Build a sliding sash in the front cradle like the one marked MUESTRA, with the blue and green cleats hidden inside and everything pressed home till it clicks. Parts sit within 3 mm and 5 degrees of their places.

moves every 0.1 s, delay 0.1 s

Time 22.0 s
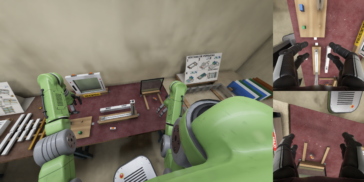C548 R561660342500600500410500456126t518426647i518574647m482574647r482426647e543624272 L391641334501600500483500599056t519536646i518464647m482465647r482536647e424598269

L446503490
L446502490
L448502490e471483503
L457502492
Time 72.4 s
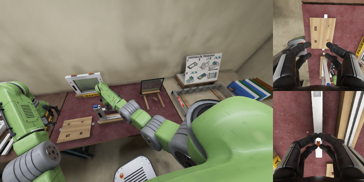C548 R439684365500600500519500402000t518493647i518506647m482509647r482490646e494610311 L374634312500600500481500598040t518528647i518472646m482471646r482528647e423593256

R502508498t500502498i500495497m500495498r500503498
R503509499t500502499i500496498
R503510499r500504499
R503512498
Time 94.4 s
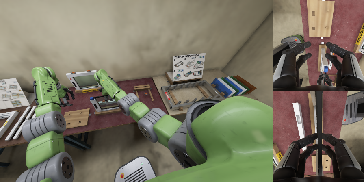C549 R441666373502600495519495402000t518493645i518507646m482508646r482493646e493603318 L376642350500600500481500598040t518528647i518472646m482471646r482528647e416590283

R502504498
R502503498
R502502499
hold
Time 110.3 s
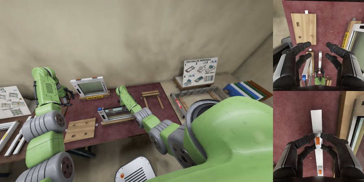C548 R472703374501600500516500401011t518485645i518512645m482513645r482486645e512626310 L376642350500600500481500598040t518528647i518472646m482471646r482528647e415590284

R501500499t500499500i500501500m500501500r500499500
Rt500499499i500502499m500502499r500498499
Rt500496500i500505500m500505500r500496500
Rt500492501i500510501m500511501r500492501
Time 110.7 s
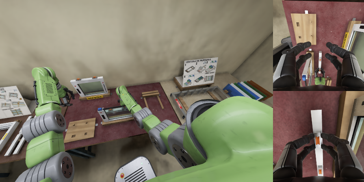C549 R472703374501600500516500401016t518482645i518514645m482514645r482483645e513626310 L376642350500600500481500598040t518528647i518472646m482471646r482528647e415590283

Rm500512502
Rt500497501i500507501m500507501
hold
hold
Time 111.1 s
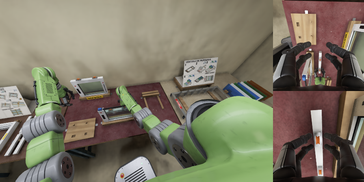C549 R472703374501600500516500401032t518475646i518523646m482525646r482477646e513626310 L376642350500600500481500598040t518528647i518472646m482471646r482528647e415590283

R501498499r500499500
R501493500500499501500t500499500
R502488500500497501500
R499485499
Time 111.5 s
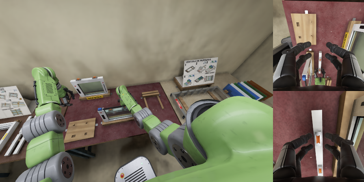C549 R472700374500600500518500402034t518475646i518524646m482525646r482475647e513626309 L376642350500600500481500598040t518528647i518472646m482471646r482528647e416590283

R494485497
R491488497
R492492497
hold
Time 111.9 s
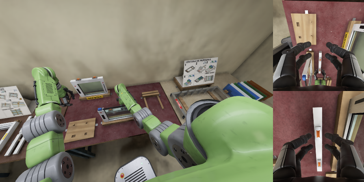C549 R469696374500600500519500402034t518475646i518525646m482525646r482475647e512625309 L376642350500600500481500598040t518528647i518472646m482471646r482528647e415590283

R499498499
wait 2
Rt500501500i500499500m500499500r500501500
Rt500504500i500496500m500496500r500505500
R501500499
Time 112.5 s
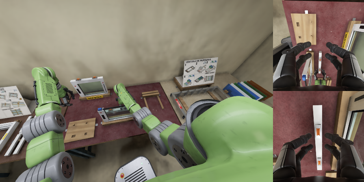C549 R468696374500600500519500402033t518475646i518524646m482525646r482476646e511625309 L376642350500600500481500598040t518528647i518472646m482471646r482528647e415590283

R501501499t500504500i500496500m500496500r500505500
R501501499t500504500i500496500m500496500r500505500
R501501499t500504500i500496500m500496500r500505500
R501501499t500504500i500496500m500496500r500505500
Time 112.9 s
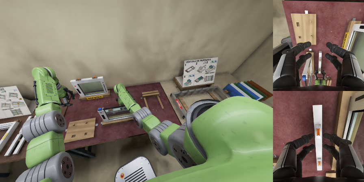C549 R468696374500600500519500402024t518480646i518520646m482520646r482481647e511625309 L376642350500600500481500598040t518528647i518472646m482471646r482528647e416590283

R501501499t500504500i500496500m500496500r500505500
R501501499t500504500i500496500m500496500r500505500
R501502499t500504500i500496500m500496500r500505500
R501504498t500504500i500496500m500496500r500505500
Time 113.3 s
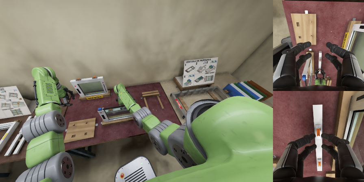C549 R468697374500600500519500402014t518485646i518515646m482516646r482487647e511625310 L376642350500600500481500598040t518528647i518472646m482471646r482528647e415590283

R501504499t500504500i500496500m500496500r500505500
R501504499t500504500i500496500m500496500r500505500
R501503499t500504500i500496500m500496500r500504500
R501504498t500499500i500501500m500496500r500503500
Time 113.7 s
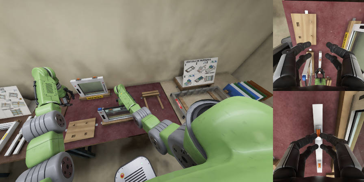C549 R468699374500600500519500402004t518491646i518510646m482511646r482494647e511625310 L376642350500600500481500598040t518528647i518472646m482471646r482528647e415590283

R501506498i500501500m500495500
R502507498m500495500
R502508498t500507498i500491497m500492496r500510495
R501505499t500509497i500489496m500491495r500512494
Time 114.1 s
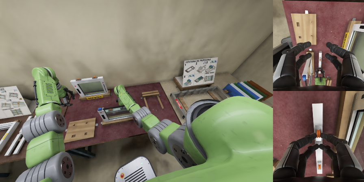C548 R468701374500600500519500402008t518489646i518512647m482507647r482494647e511625310 L376642350500600500481500598040t518528647i518472646m482471646r482528647e415590284

R501506498t500506498i500490497m500493496r500510496
R502508498500499500500r500509496
R502510498
R502512498
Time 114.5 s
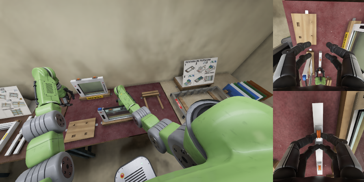C548 R468701375500600501520500402006t518490646i518512646m482508646r482496647e510625312 L375642350500600500481500598040t518528647i518472646m482471646r482528647e415590285

R502513498
R501500500
R502500499
R501501500500500501500
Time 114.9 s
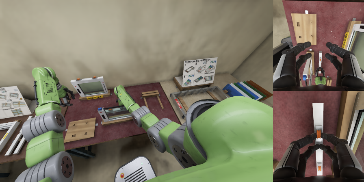C548 R468701375501600500520500402006t518490646i518512647m482508646r482496647e510624312 L375642350500600500481500598040t518528647i518472646m482471646r482528647e415590285

Rt500507497i500489496m500491496r500510495
Rt500508497i500487495m500490495r500511495
R501502499i500486495m500488495r500512494
R502501498t500506498i500491497m500492497r500508496
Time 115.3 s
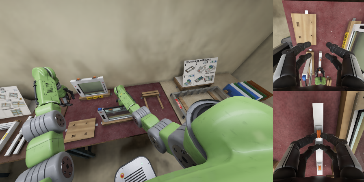C548 R468701374501600500519500402006t518490646i518512646m482508646r482496646e510624311 L376642350500600500481500598040t518528647i518472646m482471646r482528647e415590284

Rt500501499i500498499m500498499r500502499
Rt500499500i500501500m500501500r500499500
R502500498i500502500m500502500r500499500
Rt500498500i500503501m500502500r500498500
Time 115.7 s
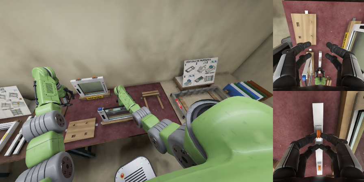C549 R468701374501600500519500402007t518489647i518512646m482509646r482495647e511625310 L376642350500600500481500598040t518528647i518472646m482471646r482528647e415590284

Rt500497500i500503501m500502500r500498500
R501496499t500493500i500507500m500507500r500491500
R500486499t500486500i500511500m500513500r500483500
R494479498t500483500i500515500m500517500r500480500
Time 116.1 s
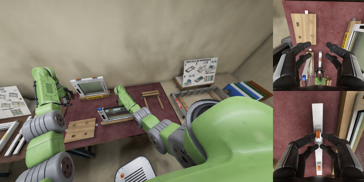C549 R469701374500600500520500402015t518485647i518516647m482512646r482492647e511625310 L376642350500600500481500598040t518528647i518472646m482471646r482528647e415590283

R480483494500500501500t500483500i500518500m500519500r500479500
R470491492m500515500r500484500
R470500492t500495500i500506500m500509500
R478504494r500496500
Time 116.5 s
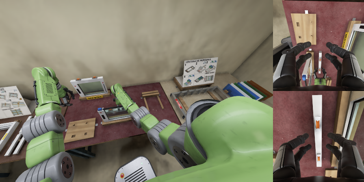C548 R459695372500600500520500402055t518465647i518536647m482534647r482467647e505622311 L376642350500600500481500598040t518528647i518472646m482471646r482528647e415590284

R489503496
R497500498500500501500
hold
R503499499
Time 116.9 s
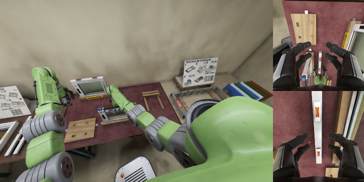C549 R455696370500600500520500402056t518464647i518536647m482536647r482464647e504621311 L376642350500600500481500598040t518528647i518472646m482471646r482528647e416590283

hold
hold
R501512499t500501500i500498500m500499500r500501500
R501524499t500505500i500495500m500495500r500505500
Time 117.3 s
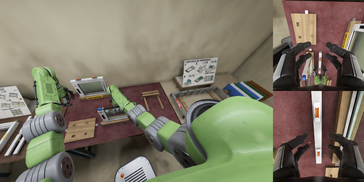C549 R455696371499600500520500402056t518464647i518536647m482536647r482464647e503621311 L376642350500600500481500598040t518528647i518472646m482471646r482528647e415590283

R502527499i500495500
R501523500t500505500i500494500m500495500r500505500
R502514499501500500500t500505500i500495500m500495500r500505500
Rt500505499i500493499m500494499r500507499
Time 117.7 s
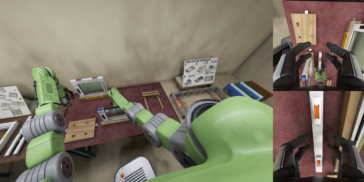C549 R455708371500600499520500402044t518470647i518530647m482531647r482469647e501619314 L376642350500600500481500598040t518528647i518472646m482471646r482528647e416590283

Rt500513496i500482494m500482495r500518495
R501498499t500501500i500499500m500499500r500501500
Rt500497501i500505501
Ri500509503m500508503r500492502
